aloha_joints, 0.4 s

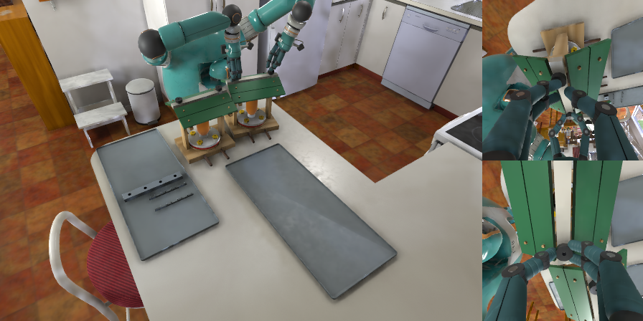R joints 123 49 -69 108 -60 96 -78, 336 -31 261, 1 0 -100, 98 -22 1, 16, tips 0 -17 144, 12 16 146, -12 16 146. L joints 141 71 -110 100 -30 79 18, 385 124 281, -20 -37 -91, 89 -46 -1, 4, tips 0 11 146, 12 -10 146, -12 -10 146. Torso joints 472. Base. Camera 1319 -614 874, -61 39 -69, 53 85 0
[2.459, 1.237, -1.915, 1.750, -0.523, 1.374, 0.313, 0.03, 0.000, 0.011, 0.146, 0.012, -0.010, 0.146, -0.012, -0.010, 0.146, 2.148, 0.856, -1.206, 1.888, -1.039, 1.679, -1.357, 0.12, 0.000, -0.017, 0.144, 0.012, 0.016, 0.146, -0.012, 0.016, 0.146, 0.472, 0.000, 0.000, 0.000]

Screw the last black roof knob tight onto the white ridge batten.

[2.459, 1.240, -1.915, 1.754, -0.525, 1.371, 0.313, 0.05, 0.000, 0.011, 0.145, 0.012, -0.014, 0.149, -0.012, -0.010, 0.146, 2.150, 0.852, -1.203, 1.885, -1.040, 1.687, -1.255, 0.00, 0.000, 0.007, 0.132, 0.012, -0.003, 0.138, -0.012, -0.005, 0.137, 0.472, 0.000, 0.000, 0.000]
